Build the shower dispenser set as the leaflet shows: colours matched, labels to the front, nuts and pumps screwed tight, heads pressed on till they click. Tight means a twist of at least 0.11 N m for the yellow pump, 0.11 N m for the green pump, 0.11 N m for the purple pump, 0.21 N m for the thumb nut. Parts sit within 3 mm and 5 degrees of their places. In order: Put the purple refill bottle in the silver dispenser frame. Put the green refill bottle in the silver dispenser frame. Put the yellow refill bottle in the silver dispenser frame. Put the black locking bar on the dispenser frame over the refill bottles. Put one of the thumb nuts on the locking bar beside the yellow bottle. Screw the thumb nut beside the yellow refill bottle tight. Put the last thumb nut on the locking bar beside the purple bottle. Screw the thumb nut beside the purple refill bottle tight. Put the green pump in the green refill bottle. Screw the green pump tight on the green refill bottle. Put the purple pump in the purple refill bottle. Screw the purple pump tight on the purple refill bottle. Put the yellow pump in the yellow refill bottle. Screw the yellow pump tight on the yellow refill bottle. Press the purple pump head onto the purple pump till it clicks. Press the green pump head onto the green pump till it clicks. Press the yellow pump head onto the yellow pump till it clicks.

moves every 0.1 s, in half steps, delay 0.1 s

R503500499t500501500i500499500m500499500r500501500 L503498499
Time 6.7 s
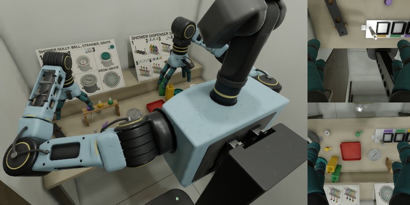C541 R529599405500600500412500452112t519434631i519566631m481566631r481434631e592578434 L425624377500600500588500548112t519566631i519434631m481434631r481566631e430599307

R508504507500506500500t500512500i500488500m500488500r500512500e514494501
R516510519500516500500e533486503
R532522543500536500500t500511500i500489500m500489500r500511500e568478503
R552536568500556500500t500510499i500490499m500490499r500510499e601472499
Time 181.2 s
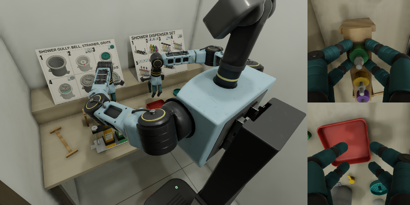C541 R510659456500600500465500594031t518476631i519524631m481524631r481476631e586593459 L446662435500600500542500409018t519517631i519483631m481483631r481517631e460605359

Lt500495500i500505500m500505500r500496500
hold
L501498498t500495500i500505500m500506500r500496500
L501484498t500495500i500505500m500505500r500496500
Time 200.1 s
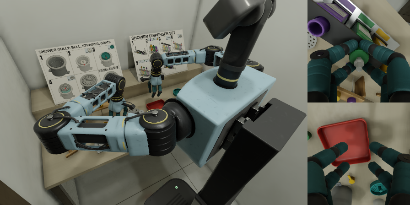C541 R510659456500600500465500594031t518476631i519524631m481524631r481476631e586593459 L466654394500600500452500412001t519508630i519491630m481492630r481509630e441592322

L503498499500658500500
L503498499500660500500e499490504
L503498499500654500500
L503498499500632500500
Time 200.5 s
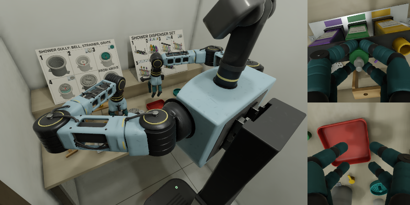C541 R510659456500600500465500594031t518476631i519524631m481524631r481476631e586593459 L466654394500600500402500478001t519508630i519491630m481492630r481509630e441591322

L501498498500604500500
L501498498500582500500
L501498498500572500500
L501498498500568500500
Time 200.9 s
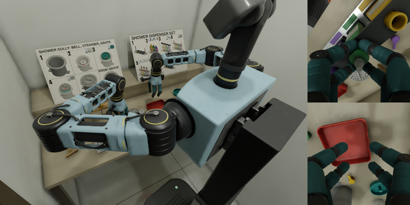C541 R510659456500600500465500594031t518476631i519524631m481524631r481476631e586594459 L466654394500600500406500534000t519507629i519491630m481495629r481509630e441590322

L501498498500566500500
L501496498500564500500e499488504
L501496498502564501500
L503496499502566501500
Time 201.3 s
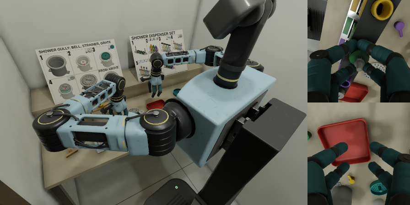C541 R510659456500600500465500594031t518476631i519524631m481524631r481476631e586594459 L466654394500600500423501564000t520505628i519491630m481497628r481508629e441590323

L503496499502564501500
L503496499500554500500
L501496498500540500500
L501496498500530500500
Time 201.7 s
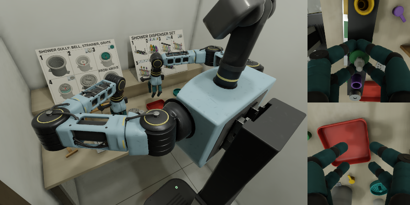C541 R510659456500600500465500594031t518476631i519524631m481524631r481476631e586594459 L466654394500600500447500585000t520503628i519490630m481499627r481509630e441589323

L503498499500492500500
hold
hold
hold
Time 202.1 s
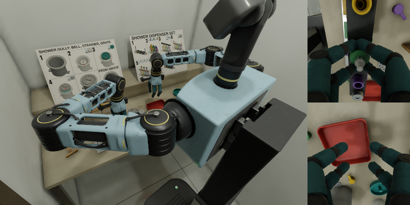C541 R510659456500600500465500594031t518476631i519524631m481524631r481476631e586594459 L466654394500600500447500585000t521504628i519491630m481498628r481510630e441589322

hold
Lt499499500m500504498r500489496
L501494498t499503501i500504498m500498500r500495498
L500482500501500503500t499510502i500496500m500489502r500503500
L497466501501494503500t499513503i500492501m500485503r500507501
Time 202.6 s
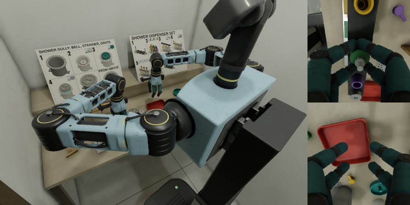C541 R510659456500600500465500594031t518476631i519524631m481524631r481476631e586594459 L466654394500600500446500584000t521505628i519491630m481497628r481510630e441589323

L487442506499476502500t498513503i500492501m500485503r500508501
L476428512500452500500t498508502i500493501m500489502
L457434522500418500500t499502500i500497500m500496500r500503500
L442448531500390500500i500499500m500500501e500480517
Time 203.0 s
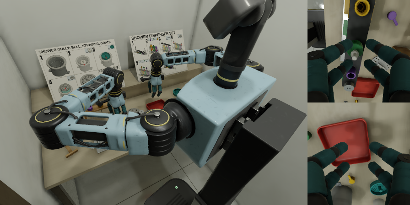C541 R510659456500600500465500594031t518476631i519524631m481524631r481476631e586594459 L464646396500600500434499575020t519518632i519482631m481482631r481517631e440587322

L429472538500370500500i500501500m500502500e501488524
L424490541500358500500t500499500e503494531
L421504542500352500500r500499500e504500538
L419510541499350502500
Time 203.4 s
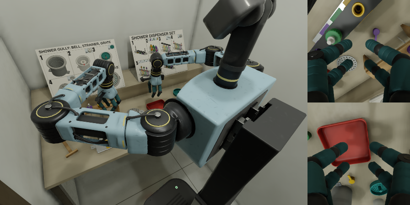C541 R510659456500600500465500594031t518476631i519524631m481524631r481476631e586594459 L453641402500600500401500517018t519517631i519483631m481483631r481518631e441584325

L419514541499348502500
L418516543501348503500
L418516543501348503500
L419516541501348503500
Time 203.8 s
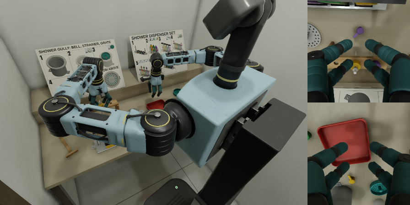C541 R510659456500600500465500594031t518476631i519524631m481524631r481476631e586594459 L440643409501600499420500440018t519517631i519483631m481483631r481517631e442585331

L419516541501348503500e517506561
L421516542501350503500e522504565
L427520538501362503500e525508568
L437524533501380503500e527510567
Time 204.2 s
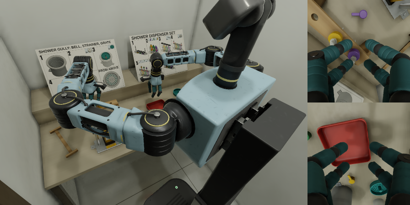C541 R510659456500600500465500594031t518476631i519524631m481524631r481476631e586594459 L428646416501600499487499401018t519517631i519483631m481483631r481517631e444587340

L454526523501412503500
L471524514500442504500
L485516505500468504500
hold
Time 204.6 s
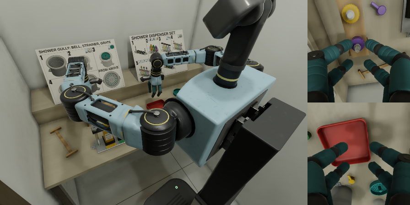C541 R510659456500600500465500594031t518476631i519524631m481524631r481476631e586593459 L420650420501600499534499406018t519517631i519483631m481483631r481517631e448588348

hold
L501500498
hold
hold
L503508499502490501500
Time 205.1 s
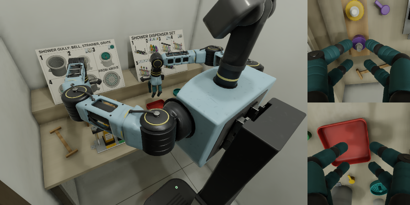C541 R510659456500600500465500594031t518476631i519524631m481524631r481476631e586593459 L419651420500600499538499408018t519517631i519483631m481483631r481517631e448589349

L503522499502480501500
L503542497502472501500
L503556497502472501500
L503556497500478500500
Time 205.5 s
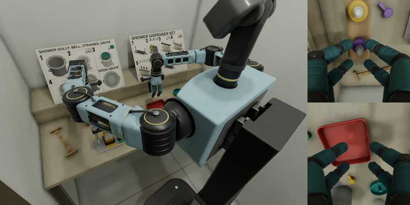C541 R510659456500600500465500594031t518476631i519524631m481524631r481476631e586593459 L419654420500600500545500411018t519517631i519483631m481483631r481517631e449590349

L503544497
L503528497
hold
hold
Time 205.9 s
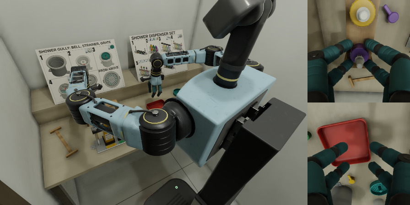C541 R510659456500600500465500594031t518476631i519524631m481524631r481476631e586593459 L420662420500600500554500416018t519517631i519483631m481483631r481517631e450594350

hold
Lt500495500i500505500m500505500r500496500
hold
L503498499t500495500m500505500r500496500
L503484499t500496500i500505500m500505500r500495500
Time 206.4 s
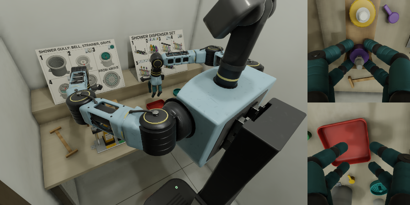C541 R510659456500600500465500594031t518476631i519524631m481524631r481476631e586593459 L420662420500600500554500416012t519514631i519486631m481485631r481514631e450594350

L503462499t500498499i500503499m500503499r500497499
L503422497t500495498i500507497m500508497r500493497
L506384496t500493497i500511495m500512495r500489495e487446490
L513358494502496501500t500493497i500511495m500512494r500489495
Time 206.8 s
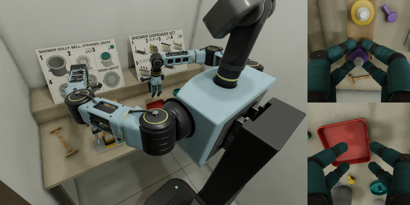C541 R510659456500600500465500594031t518476631i519524631m481524631r481476631e586593459 L420658420500600500554500416005t519511631i519489631m481488631r481511631e449592349

L525352491500488500500
L558370484500474500500
L591394476498458499500m500508496
L628422465499444497500
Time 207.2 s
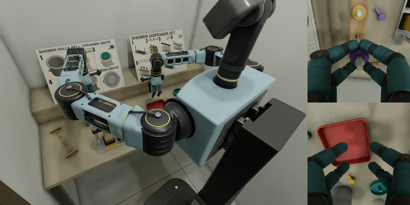C541 R510659456500600500465500594031t518476631i519524631m481524631r481476631e586593459 L423636419499600501558501418000t519508629i519492629m481492629r481509630e446583345

L653442457499432497500
L667454453499424497500e488486459
L672460452499420497500
L674464451499420497500
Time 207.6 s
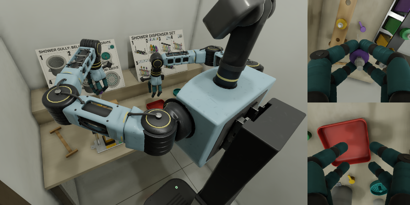C541 R510659456500600500465500594031t518476631i519524631m481524631r481476631e586594459 L440627415499600501577501437000t519508629i519492629m481492629r481509629e443580337

L672470452499422497500
L657486457499430497500
L633504463499440497500
L595518473497458497500
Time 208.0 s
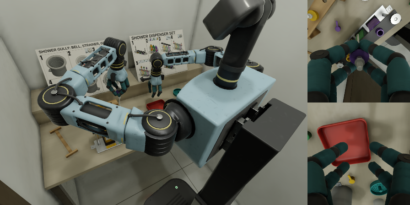C541 R510659456500600500465500594031t518476631i519524631m481524631r481476631e586594459 L469621407499600501598502478000t519508629i519492629m481492629r481509629e443578335

L559526482497472497500
L532522489
hold
hold
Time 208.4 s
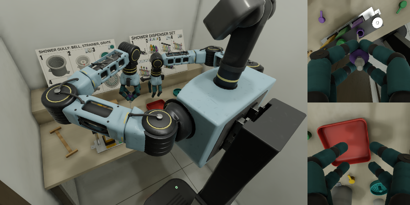C541 R510659456500600500465500594031t518476631i519524631m481524631r481476631e586594459 L481624403499600500600501497000t519508629i519492629m481492629r481509629e443580337

L503500497
hold
hold
L501508498
L501520498
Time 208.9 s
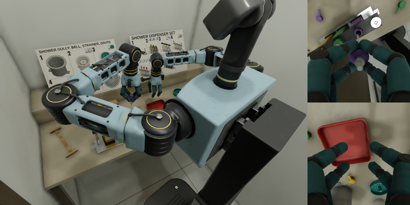C541 R510659456500600500465500594031t518476631i519524631m481524631r481476631e586594459 L481625403500600500600500498000t519508629i519492629m481492629r481509629e443580337

L501542498e498510495
L501560498
L499578497
L501588498
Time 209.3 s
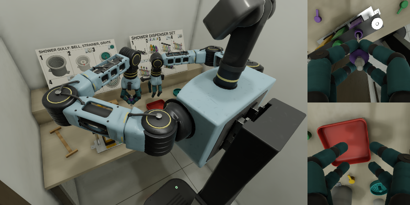C541 R510659456500600500465500594031t518476631i519524631m481524631r481476631e586594459 L481630403500600500600500498000t519508629i519492629m481492629r481509629e443581337

L501590498
L501584496
L501566496
L503548497
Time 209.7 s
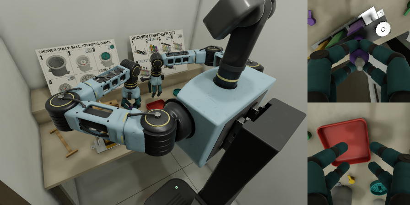C541 R510659456500600500465500594031t518476631i519524631m481524631r481476631e586594459 L481642403500600499600500498000t519508629i519492629m481492629r481509629e443587337

L501532498
L503524499
L501518498
L501516498
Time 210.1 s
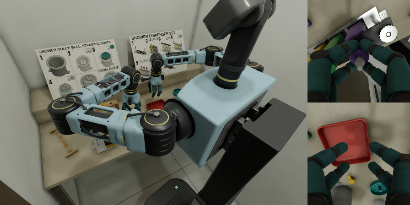C541 R510659456500600500465500594031t518476631i519524631m481524631r481476631e586594459 L481650403500600500600500498000t519508629i519492629m481492629r481509629e443590337

L501510498
L501506498502500501500
hold
hold
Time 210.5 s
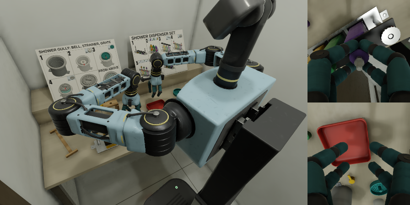C541 R510659456500600500465500594031t518476631i519524631m481524631r481476631e586594459 L481652403500600500600500498000t519508629i519492629m481492629r481509629e443591336

hold
L503500499500546500500
L503500499500594500500e499492502
L503500499500632500500
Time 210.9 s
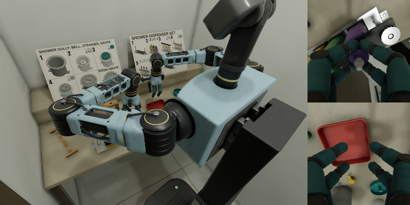C541 R510659456500600500465500594031t518476631i519524631m481524631r481476631e586594459 L481652403500600500600500494000t519508629i519492629m481492629r481509629e443591336

L501500498500650500500
L501500498500656500500e500490504
L501500498500658500500
L501500498500658500500
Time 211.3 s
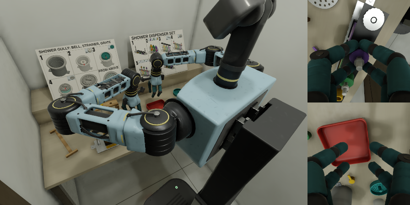C541 R510659456500600500465500594031t518476631i519524631m481524631r481476631e586594459 L481652403500600500570500429000t519508629i519492629m481493629r481509629e443590336

L501500498500658500500e500490504
L501500498498658499500
L501500498498658499500
L501500498500658500500e501490507
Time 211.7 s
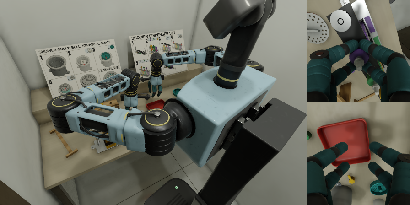C541 R510659456500600500465500594031t518476631i519524631m481524631r481476631e586593459 L481653403500600500494500400000t519508629i519492629m481493629r481509629e443588337

L501500498500658500500
L501500498500658500500
L503500499500658500500
L503500499500658500500e500492504
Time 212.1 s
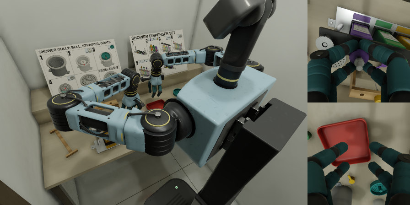C541 R510659456500600500465500594031t518476631i519524631m481524631r481476631e586594459 L481653403500600500421500438000t519508629i519492629m481493629r481509629e443587337

L503500499500658500500
L501500498500658500500
L501500498500658500500e500490504
L501500498500658500500
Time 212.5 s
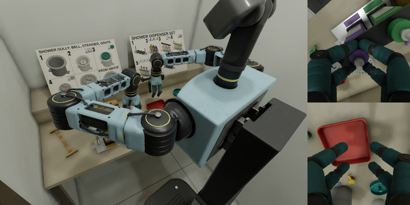C541 R510659456500600500465500594031t518476631i519524631m481524631r481476631e586594459 L481653403500600500402500517000t519508629i519492629m481493629r481509629e443586338

L501500498500658500500
L501500498500658500500
L501500498500658500500e499490502
L501500498500658500500
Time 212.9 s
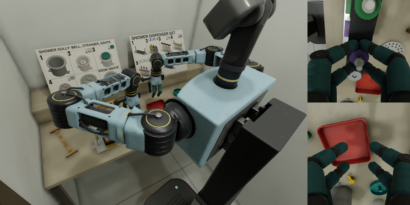C541 R510659456500600500465500594031t518476631i519524631m481524631r481476631e586594459 L481653403500600499447500585000t519508629i519492629m481493629r481509629e443585338

L501500498502650501500
L501500496500612500500
hold
hold
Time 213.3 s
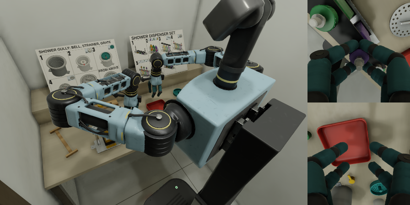C541 R510659456500600500465500594031t518476631i519524631m481524631r481476631e586594459 L481653403500600500523500597000t519508629i519492629m481493629r481509629e443584338

hold
hold
hold
L503498499500502500500
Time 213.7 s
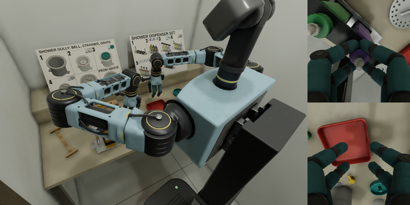C541 R510659456500600500465500594031t518476631i519524631m481524631r481476631e586594459 L481653403500600500535500594000t519508629i519492629m481493629r481509629e443584338

Lt499499499i500504498m500504498r500495498
Lt499505501i500497501m500496501r500502501
L501500498500492500500t499508502i500492502m500492502r500507502
L501500498502450501500t500508502i500491502m500491502r500507502
L501500498502402501500t500507501i500491501m500492501r500508501
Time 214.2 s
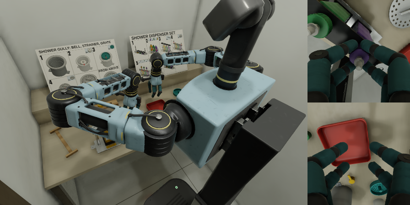C541 R510659456500600500465500594031t518476631i519524631m481524631r481476631e586594459 L481653403500600500535500594005t519511630i519490630m481490630r481511630e443584338

L501500498500364500500t500503501i500496501m500496501r500504501
L501500498500346500500t500501500i500499500r500501500e502504505
L501500498500338500500t500499500i500501500
L503500499500336500500m500501500
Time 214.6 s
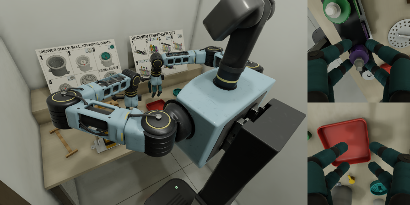C541 R510659456500600500465500594031t518476631i519524631m481524631r481476631e586594459 L481653403500600500477500597019t519518632i519482631m481483631r481517631e443585338

L503498499500334500500
L501498498500334500500e501504503
L501498498500334500500
L501500498500334500500
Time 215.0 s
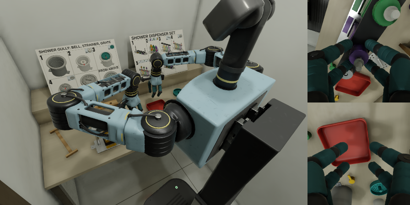C541 R510659456500600500465500594031t518476631i519524631m481524631r481476631e586594459 L481653403500600500410500544017t519517631i519483631m481483631r481517631e443586338

L501500498500334500500
L501500498500332500500
L501500498500332500500e500506500
L503500499500334500500
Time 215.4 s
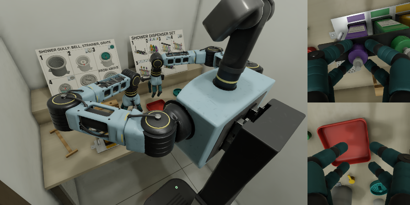C541 R510659456500600500465500594031t518476631i519524631m481524631r481476631e586594459 L481653403500600500405500469017t519517631i519483631m481483631r481517631e443587337

L503498499500334500500
L503498499500334500500
L501498498500334500500e501508498
L501500498500334500500
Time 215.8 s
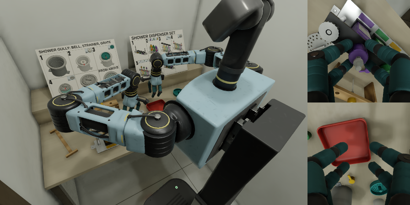C541 R510659456500600500465500594031t518476631i519524631m481524631r481476631e586595459 L481653403500600500475500403017t519517631i519483631m481483631r481517631e443588337

L501500498500334500500
L501500498502334501500e501508498
L503500499502334501500
L503500499502334501500
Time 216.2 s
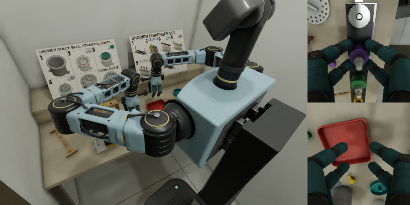C541 R510659456500600500465500594031t518476631i519524631m481524631r481476631e586594459 L481653403500600500559500419017t519517631i519483631m481483631r481517631e443590337

L503500497500334500500e502512501
L501498498500332500500
L501498498500332500500
L501498498500342500500e502510501
